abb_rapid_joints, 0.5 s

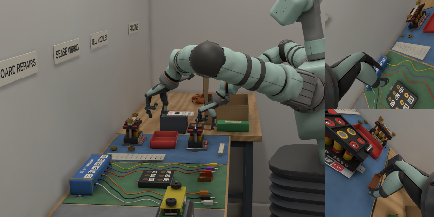R joints 85 84 -91 114 65 -48 76, 538 -295 47, 0 0 -100, 99 13 0, 28, tips 13 11 104, 13 67 105, 5 37 57. L joints 112 77 -91 117 93 -77 94, 542 199 202, 0 0 -100, -100 -1 0, 16, tips 12 -19 104, 13 -59 105, 5 -36 62. Torso joints 188. Base. Camera -154 1767 588, 39 -90 -21, -92 -39 -2
T_ROB_R: MoveAbsJ [84.8,83.8,-91.4,113.7,65.3,-48.3,76.0], vmax, fine, tool0;
T_ROB_R: g_MoveTo 28.0;
T_ROB_R: Set_thumb [12.8,11.3,104.5];
T_ROB_R: Set_index [12.8,67.0,105.2];
T_ROB_R: Set_middle [5.5,36.8,57.0];
T_ROB_L: MoveAbsJ [112.1,76.6,-91.3,117.3,92.9,-76.9,94.2], vmax, fine, tool0;
T_ROB_L: g_MoveTo 16.1;
T_ROB_L: Set_thumb [12.3,-19.2,104.0];
T_ROB_L: Set_index [13.0,-59.4,104.9];
T_ROB_L: Set_middle [5.4,-36.3,62.2];
Set_torso [188.4];
Set_base [0.0,0.0,0.0];

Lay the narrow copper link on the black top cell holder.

T_ROB_R: MoveAbsJ [101.0,79.4,-89.7,119.4,82.5,-63.0,79.5], vmax, fine, tool0;
T_ROB_R: g_MoveTo 13.0;
T_ROB_R: Set_thumb [13.7,26.3,102.5];
T_ROB_R: Set_index [13.5,53.0,103.1];
T_ROB_R: Set_middle [5.5,36.8,54.4];
T_ROB_L: MoveAbsJ [112.9,76.7,-91.7,117.2,93.3,-76.8,94.0], vmax, fine, tool0;
T_ROB_L: g_MoveTo 16.3;
T_ROB_L: Set_thumb [12.5,-19.8,104.1];
T_ROB_L: Set_index [13.0,-58.5,104.9];
T_ROB_L: Set_middle [5.4,-36.4,62.4];
Set_torso [186.3];
Set_base [0.0,-0.1,0.0];
